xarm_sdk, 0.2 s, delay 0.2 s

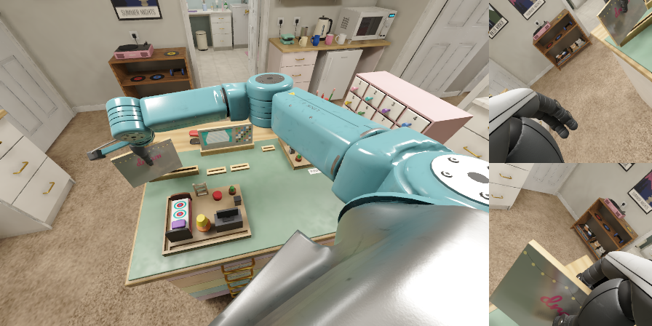R 599 -92 142, 0 0 -100, 98 -18 0, 4, tips 15 36 124, 24 56 126, 7 56 125. L 418 299 196, 0 -1 -100, -94 35 -1, 60, tips 15 -9 125, 24 -84 125, 7 -84 125. Base. Head -42 47. Camera 124 -54 533, 50 -46 -73, -67 -74 0
right.set_servo_cartesian([598.7, -91.6, 141.5, 179.8, 0.0, 79.7])
right.set_gripper_position(37)
right.move_thumb(15.2, 36.4, 124.2)
right.move_index(23.6, 55.5, 126.1)
right.move_middle(6.8, 55.8, 125.3)
left.set_servo_cartesian([418.0, 299.3, 196.1, -179.6, -0.4, -110.4])
left.set_gripper_position(528)
left.move_thumb(15.1, -9.4, 124.6)
left.move_index(24.2, -84.2, 125.5)
left.move_middle(6.8, -83.8, 125.0)
base.move(0.0, 0.0, 0.0)
head.move(-42.1, 47.1)

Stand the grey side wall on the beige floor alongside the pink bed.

right.set_servo_cartesian([578.5, -54.7, 144.7, 180.1, -0.2, 96.7])
right.set_gripper_position(0)
right.move_thumb(16.3, 48.5, 120.0)
right.move_index(22.2, 48.6, 123.7)
right.move_middle(6.2, 50.0, 123.0)
left.set_servo_cartesian([417.8, 299.3, 196.0, -179.6, -0.4, -110.4])
left.set_gripper_position(527)
left.move_thumb(15.1, -10.0, 124.5)
left.move_index(24.2, -83.5, 125.5)
left.move_middle(6.8, -83.1, 125.0)
